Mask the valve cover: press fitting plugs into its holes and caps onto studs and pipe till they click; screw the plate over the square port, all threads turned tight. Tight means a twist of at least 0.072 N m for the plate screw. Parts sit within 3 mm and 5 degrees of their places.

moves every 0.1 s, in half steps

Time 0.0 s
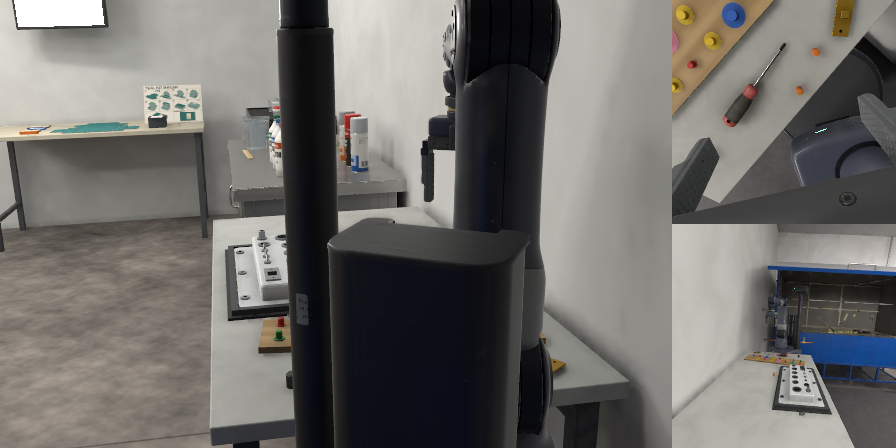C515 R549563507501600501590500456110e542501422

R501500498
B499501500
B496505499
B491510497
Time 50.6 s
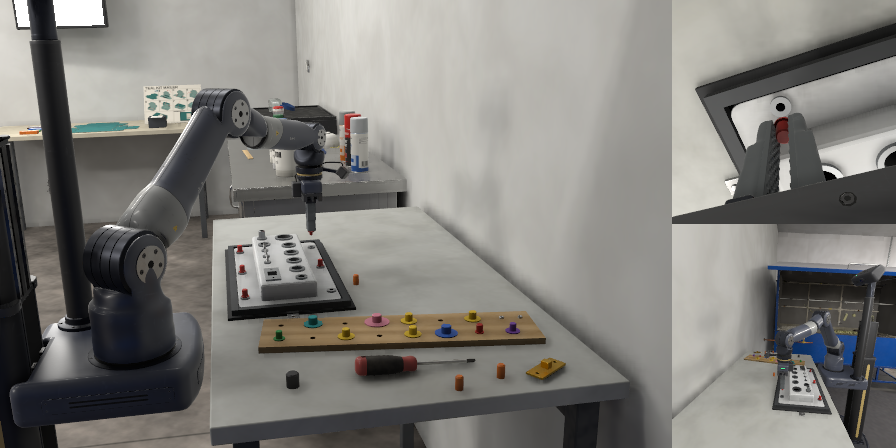C515 R481617669500600499516499401010e442536598

R497510505
R498504499
hold
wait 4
R502498496
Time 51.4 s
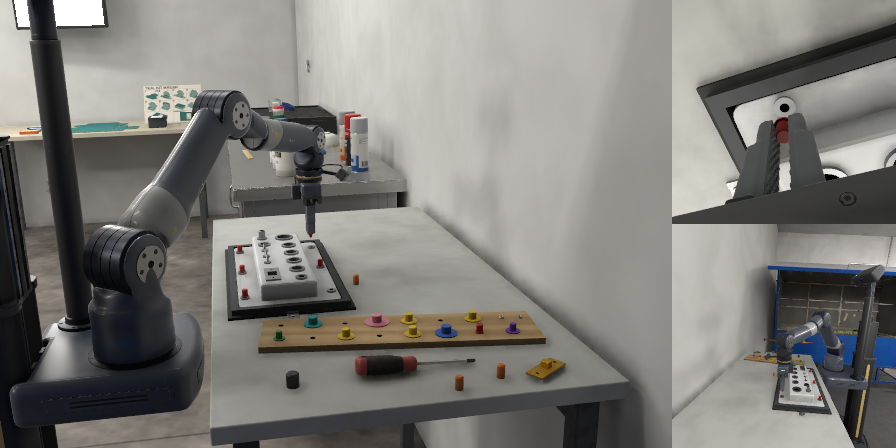C515 R481618670500600500516500401010e442537599

hold
hold
hold
R499510497
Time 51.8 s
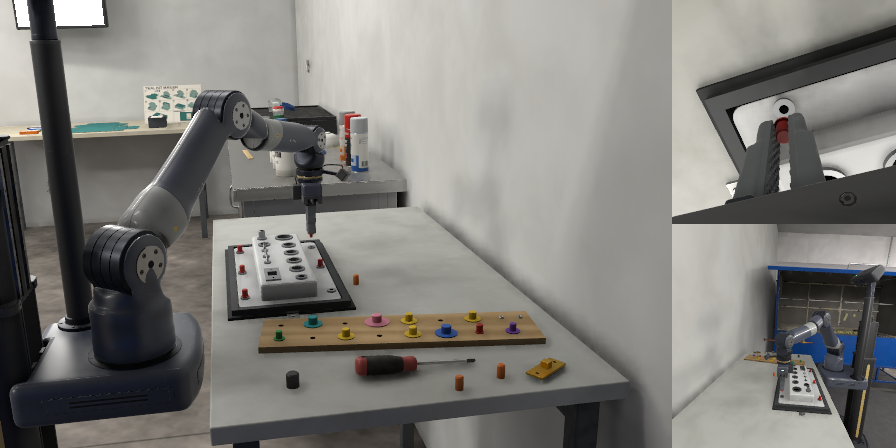C515 R481618670500600500516500401010e442537599

R499524497
R499532497
R499532497
R499532497
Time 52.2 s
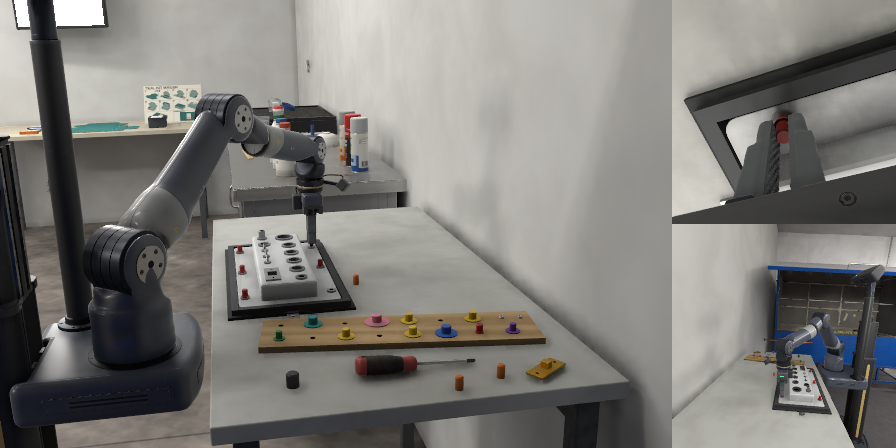C515 R481625670500600500516500401010e443538600

R498532499
R499530497
R499538497
R499538497
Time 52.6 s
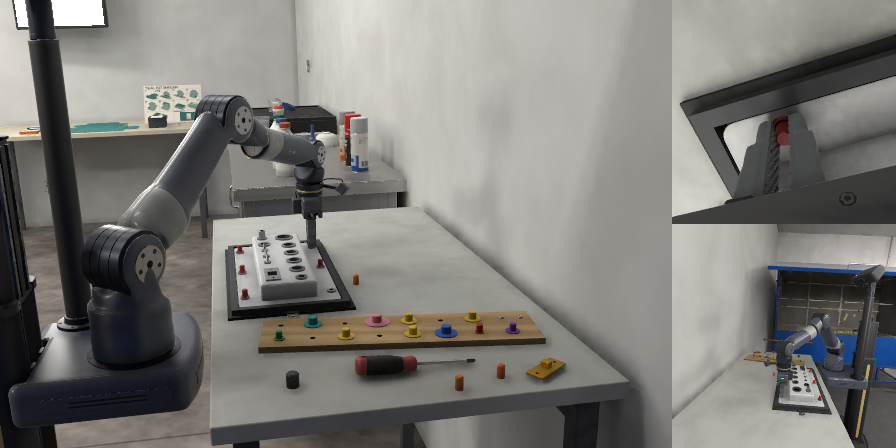C515 R481627670500600501516501401010e443539600

hold
hold
R499516497
R499502497500500500514
R499498497500500500500
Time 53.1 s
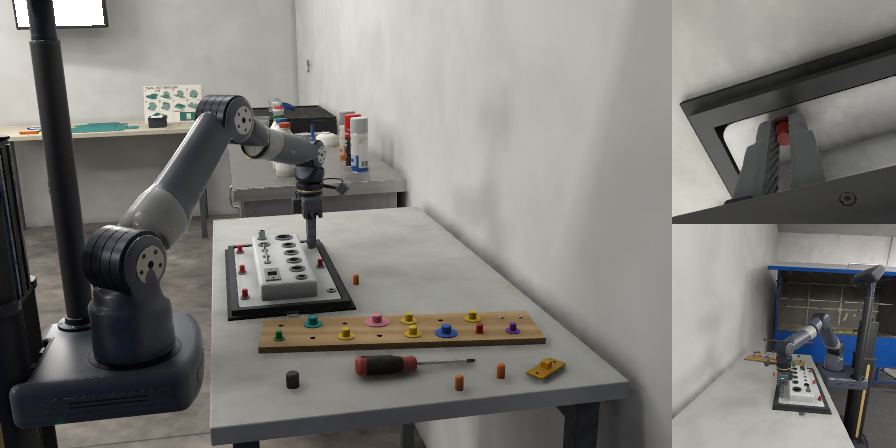C515 R481627670500600500516500401016e443539600

hold
hold
R499492497
R499482497
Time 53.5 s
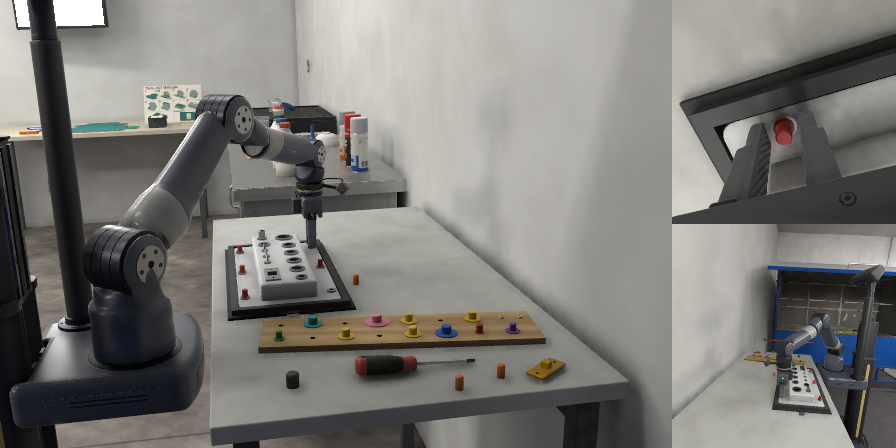C515 R481627670500600500516500401024e443539600

R503472495
R517464468
R533466440
R546476418
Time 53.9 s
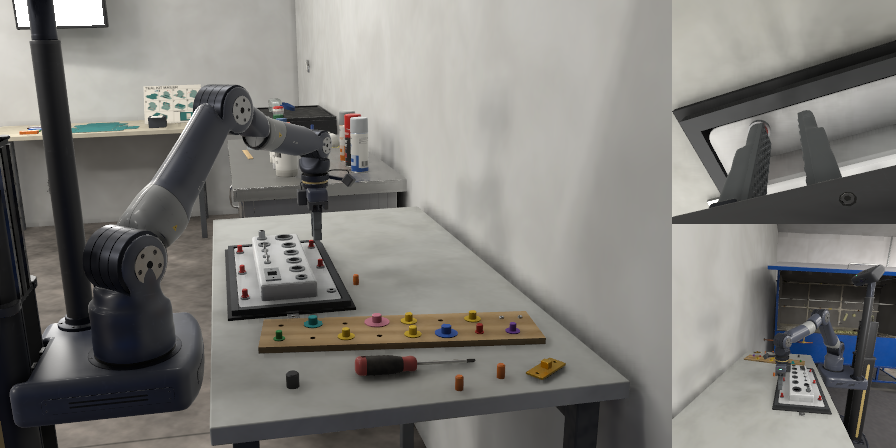C515 R486620661500600501516501401024e444534595

R554490406
R558498402
R559498400
R558498402
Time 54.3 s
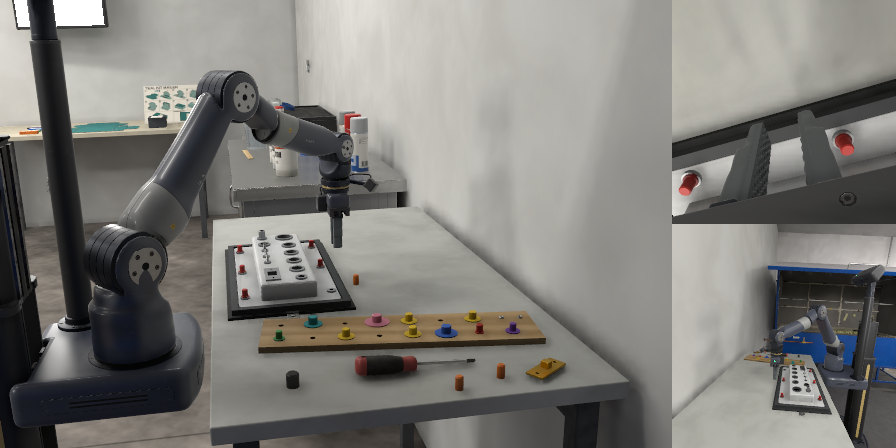C515 R499619640500600501516501401024e448527584

R556498403
R557500401
R556500403
R558498403
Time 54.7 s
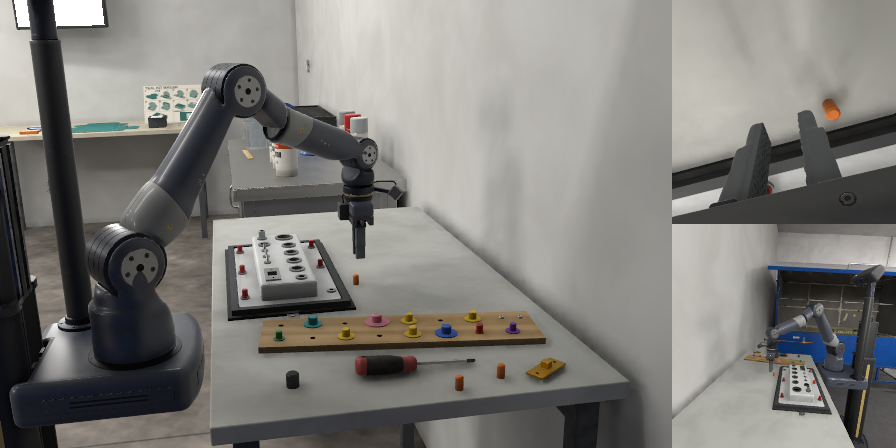C515 R512620620500600500516500401024e453523573

R556498403
R557500401
R556498403
R558498402500500500500
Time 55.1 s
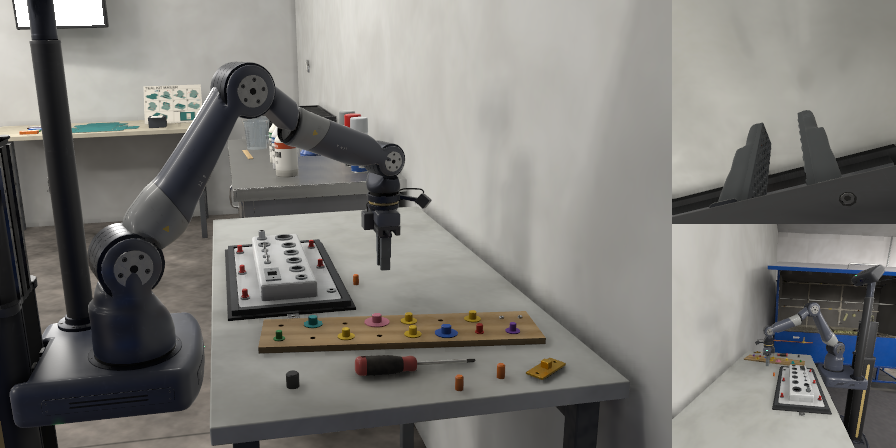C515 R525620599500600500516500401024e458522564

R558498402
R556500403
R556500403
R558500403
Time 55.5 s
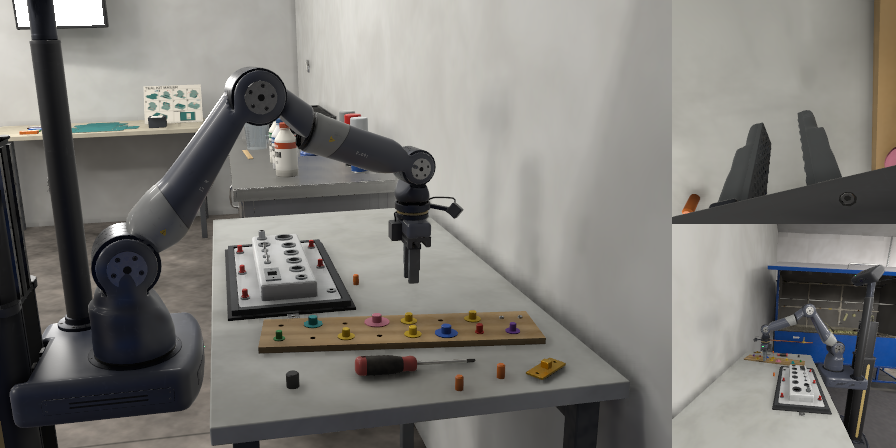C515 R538620578500600500516500401024e465524555

R558500403
R557500401
R556498403
R556500403
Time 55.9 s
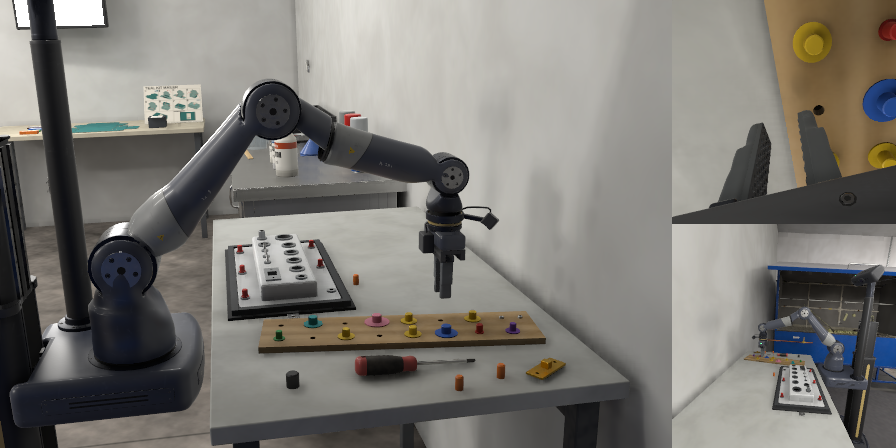C515 R549620559500600500516500401024e472529546

R557500405
R553504408
R545508420
R530514448
